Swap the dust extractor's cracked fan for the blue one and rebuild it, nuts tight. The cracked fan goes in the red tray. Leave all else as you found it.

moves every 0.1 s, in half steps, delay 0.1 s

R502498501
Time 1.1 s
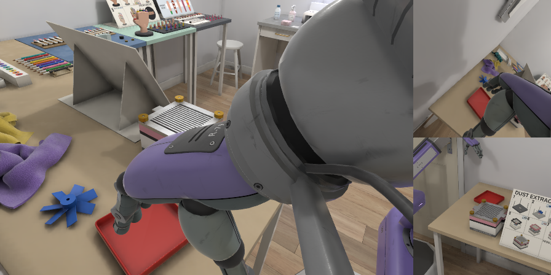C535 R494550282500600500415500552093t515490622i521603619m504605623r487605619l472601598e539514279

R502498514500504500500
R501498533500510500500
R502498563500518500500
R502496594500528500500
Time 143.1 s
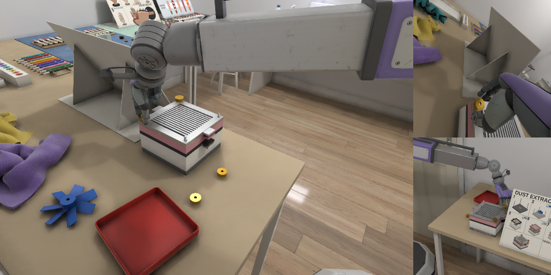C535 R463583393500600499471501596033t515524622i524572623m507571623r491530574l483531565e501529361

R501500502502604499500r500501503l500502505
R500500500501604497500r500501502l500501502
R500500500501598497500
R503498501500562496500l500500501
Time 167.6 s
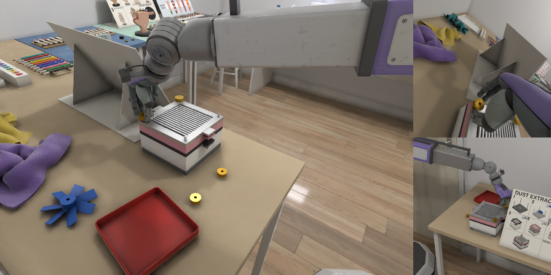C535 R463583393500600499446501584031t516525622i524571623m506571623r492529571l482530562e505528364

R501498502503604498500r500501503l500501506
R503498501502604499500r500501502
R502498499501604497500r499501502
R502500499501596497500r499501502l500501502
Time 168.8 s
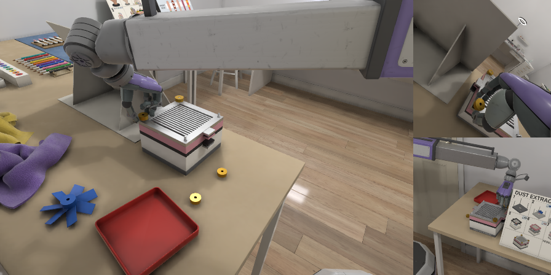C535 R462583393500600500560500580027t515526622i524568623m506569623r491531578l482532570e473529362

Rt500499500i500494499m500495500
Ri500497500m500495500
Rt500501500i500501500m501500500
Rt501511497i499498499m500498498r500500498l501500499
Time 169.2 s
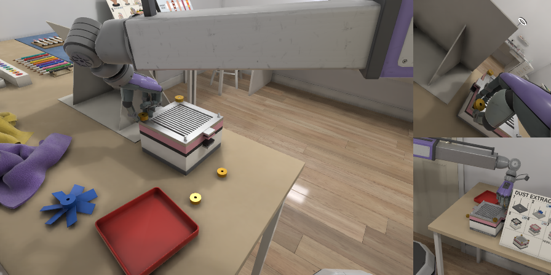C535 R462583393500600500560500580021t515527622i524563623m506564623r491531578l482532570e473529362

Rt502517495i498493498m500493497r501499496l501499496
Rm499492497l502499496
R503496501500494500500r500499496l502499496
R503498501500460500500r500499496l502500496
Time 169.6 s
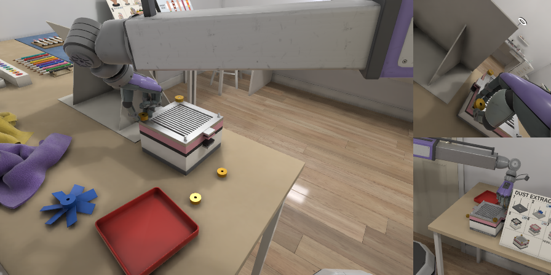C535 R462583393500600500560500580019t515530622i523563623m506563623r492531575l482531567e473529362

R503498501498422501500r500499496l501499496
R504496500498402501500r500499496l501499496
R503498501501398502500t501516495i499491498m500492497r500499496l501499496
R503498501501398502500t501518494i499490498r500499496
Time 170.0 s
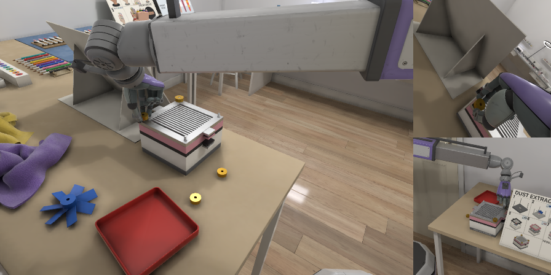C535 R462583393501600499517501599018t515530622i523563623m506563622r492529571l484530562e485529359

R503498501501398502500t501520492i499489497m500491496r500499496l500500498
R503498501499398503500r500499496
R503498501499398503500r500500496l500501499
R504498502499398503500l500501499
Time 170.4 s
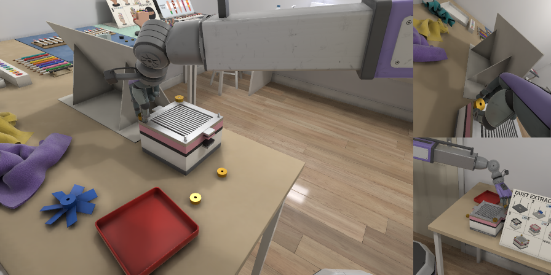C535 R462583392501600500446501584017t515530622i524563623m506562622r492528567l483530558e504528363

R504498502498398501500
R504496502498398501500t501519493r500500497
R502496503497396502500
R501498502497398502500
